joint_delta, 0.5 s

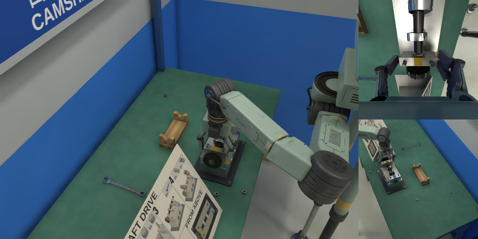R joints -94 102 76 129 72 93 53, 542 163 121, 0 0 -100, -100 0 0, 89. Torso joints 618. Base. Camera 354 908 945, 29 -68 -67, -93 -37 -3

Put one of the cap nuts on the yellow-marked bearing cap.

R522539444460438530482460 B500500500
